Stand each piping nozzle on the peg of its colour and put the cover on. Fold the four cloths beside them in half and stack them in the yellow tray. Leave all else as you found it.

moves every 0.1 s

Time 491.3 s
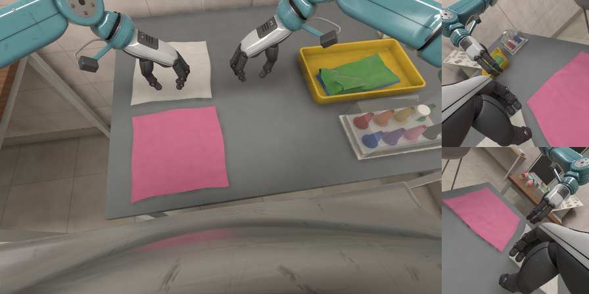C566 R515600346500600500401500486035t515522624i521571625m504572625e592553306 L463601338500600499401500486034t515478625i521429626m504429625e393549284 E491566

hold
hold
hold
hold
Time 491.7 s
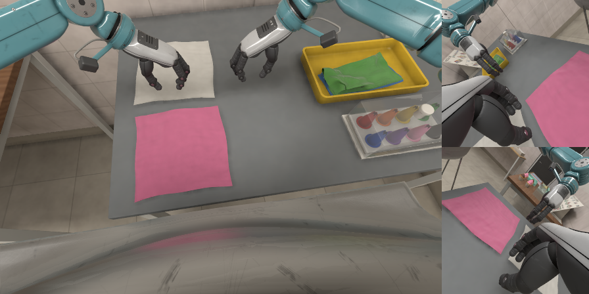C566 R515600346500600500401500486035t515522624i521571625m504572625e591553305 L463600338500600499401500486034t515478625i521429626m504429625e392549284 E491566

hold
hold
hold
R498501499500504500500 L498501499500496500500
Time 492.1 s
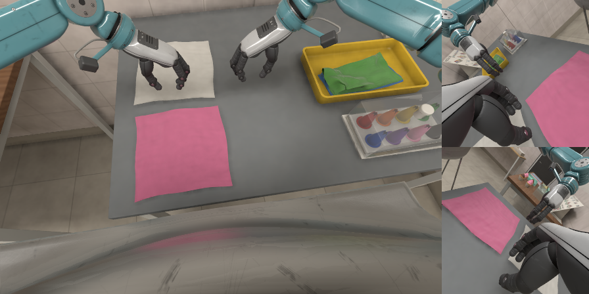C566 R515600346500600500401500486035t515522624i521571625m504572625e591553305 L463600338500600499401500486034t515478625i521429626m504429625e392549284 E491566

R494503498500508500500 L494503498500491500500
R491505497500513500500 L491505497500487500500
R490506497500516500500 L490505496500484500500
R489506496500517500500 L490506496500483500500
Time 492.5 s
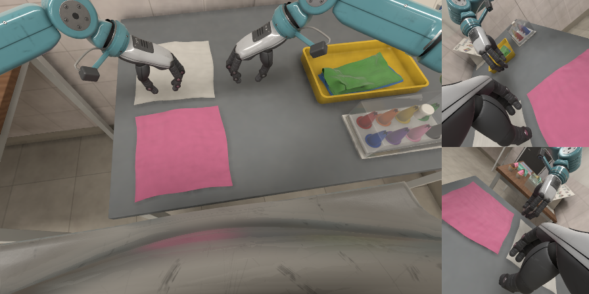C566 R512601345500600500400500501035t515522624i521571625m504572625e593554304 L460602337500600499404500472034t515478625i521429626m504429625e387549280 E491566

R488506496500518500500 L489506496500483500500
R488506496500518500500 L489506496500482500500
R489506496500517500500 L489506496500482500500
R489506496500517500500 L489506496500483500500
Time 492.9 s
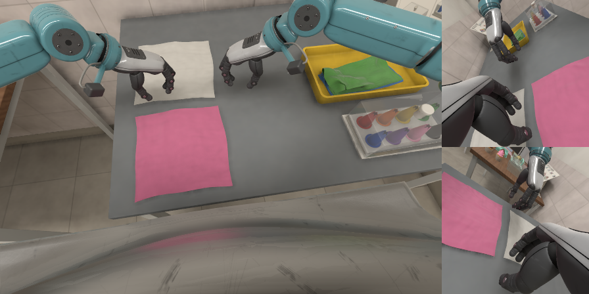C566 R507604343500600500404500529035t515522624i521571625m504572625e593555304 L455605335500600499416500445034t515478625i521429626m504429625e382549275 E491566

R488506496500518500500 L489505496500483500500
R488506496500518500500 L489505497500482500500e491500490
R488507496500517500500 L489506497500482500500e493501491
R489506497500517500500 L490506496500482500500e494503491
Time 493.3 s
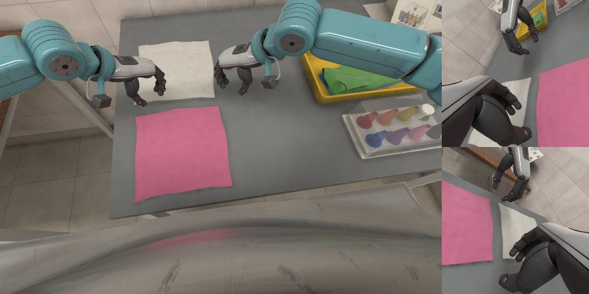C566 R502607342500600500415501553035t515522624i521571625m504572625e590558304 L450607334500600500433500425034t515478625i521429626m504429625e378550270 E491566

R489506496500518500500 L489506496500482500500
R489506496500518500500 L489506496500482500500
R488506496501518501500 L490506496500483500500
R490506497501518500500e485510502 L491506497500483500500
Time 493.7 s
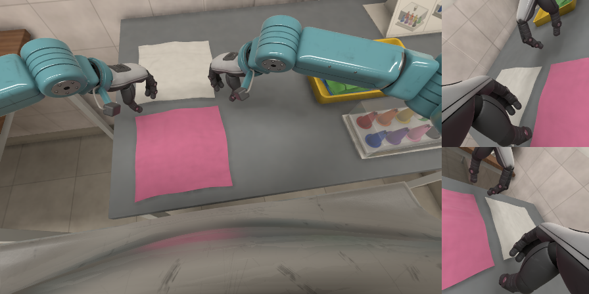C566 R497610340500600500432500573035t515522624i521571625m504572625e585564304 L446610332500600500455500411034t515478625i521429626m504429625e377552267 E491566

R491506497500517500500 L492505497500482500500
R491506498500517500500 L492506497500482500500
R490509497500518500500 L492508497500483500500
R489512496500518500500 L492513496501483500500
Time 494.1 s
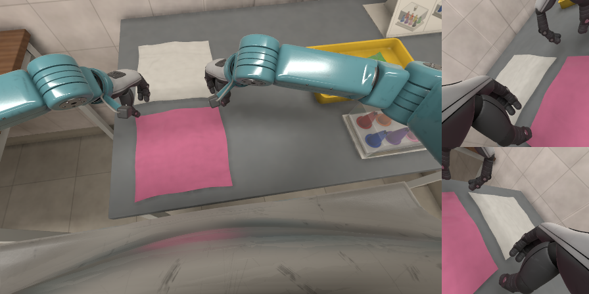C566 R493613339500600500453500588035t515522624i521571625m504572625e577569305 L442612331500600500480500402034t515478625i521429626m504429625e377556265 E491566

R489516495500517500500 L493516495501482500500
R491518496499517500500 L495517496500482500500
R493517497499516500500 L496518497500483500500
R495519498500513499500 L497520498501487501500e508511502
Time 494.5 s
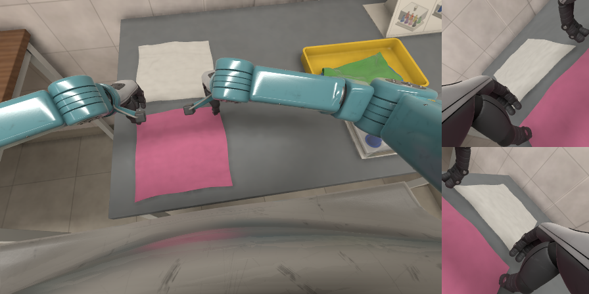C566 R489620337500600499477501597035t515522624i521571625m504572625e568575303 L439620329501600501506501400034t515478625i521429626m504429625e379562264 E491566

R496520498500508499500 L499520498500492501500
R498519499500504500500 L499518499500496500500
R499515500500502500500e498503498 L500515499500498500500
R500508499 L500508500
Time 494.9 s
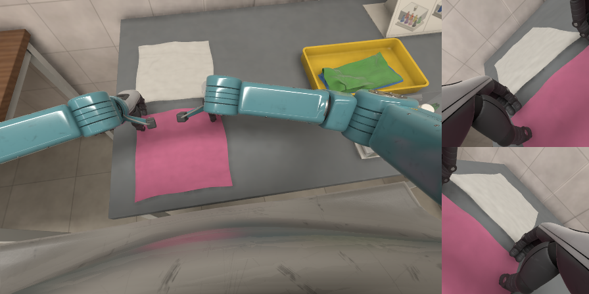C566 R488627337500600499485501599035t515522624i521571625m504572625e565579301 L439627329500600501514501401034t515478625i521429626m504429625e381566264 E491566

R500502500 L500503500
hold
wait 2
R500501500 L500501500
R500502500 L500502500
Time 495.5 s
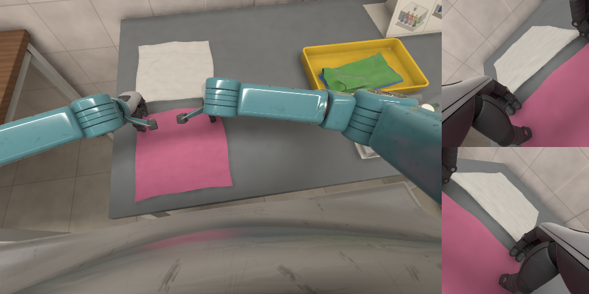C566 R488628337501600499485501599035t515522624i521571625m504572625e565579301 L439628329500600501514501401034t515478625i521429626m504429625e382566264 E491566

R500503500 L500503500
R500503500 L500503500
R500503500 L500503500
R500504500 L500504500
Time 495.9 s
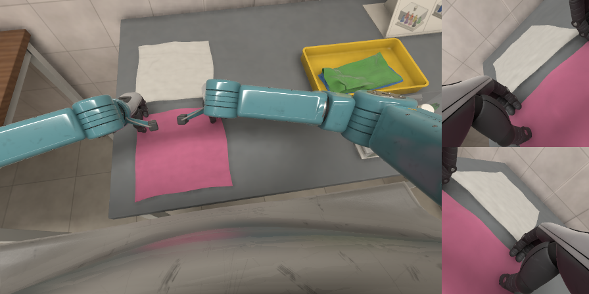C566 R488629337500600499485501599034t515522624i521571625m504571625e564579301 L439629329500600501514501401034t515478625i521429626m504429625e382567264 E491566

Lt500500499
R500504499
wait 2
Lt501499500
Ri501501500m501501501
Li500499500
Rt500501500 Lt501498501
hold
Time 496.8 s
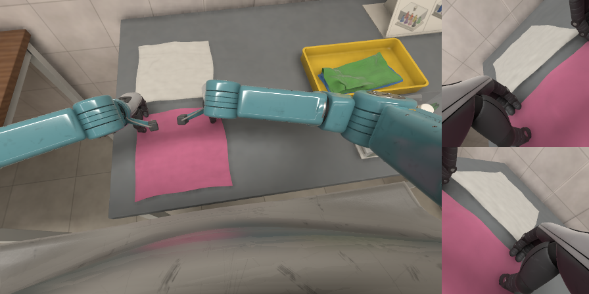C566 R488629337500600500485500599034t515522624i521571625m504571625e564579301 L439629329500600501514501401034t515478624i521429625m504429625e382567264 E491566

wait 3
Ri500500501
Rm500501501 Lt502499500
hold
hold
R500504500499500500500i500501500
Rm500501500
Lt502499499
hold
Rm500502500
Rt500499500
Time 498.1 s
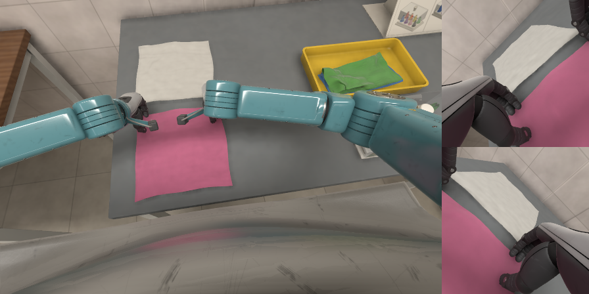C566 R488629337500600500486500599034t515522624i521571626m504572625e564579301 L439629329500600501514501401034t515478624i521429625m504429625e382567264 E491566

Ri500502500
hold
Ri501502500
hold
Rm500500501 Lt502498501
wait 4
Rt501500500
hold
Ri500502501
hold
hold
hold
Ri500502500
Rt499500500 Lt503499499
hold
hold
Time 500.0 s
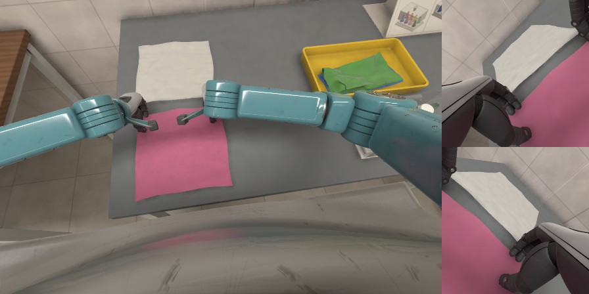C566 R488629337500600500486500599035t515522624i521571625m504572625e564579301 L439629329500600501514501401034t515478624i521428625m504429625e382567264 E491566

hold
R500504499500500500500 L500503500499499500500t502498500
L499503500498499499500
R500504499500500500500 L499504501498500499500
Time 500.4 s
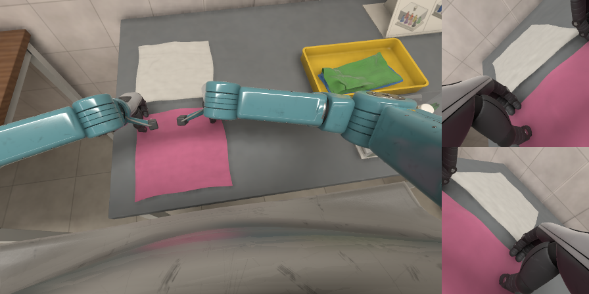C566 R488629337500600501486499599035t515522624i521572625m504572625e564579300 L439629329500600500515500401033t517477624i521429625m504429625e382567264 E491566

hold
Lt499500501
Rm500499500 Lt499501501m501499501
L500503499m501498501
Lt498501500
hold
Lt498502500
Lt498502500m500498501
Lt498502500
Ri500501500 Lt498502500
Ri500500501 Lt498502500
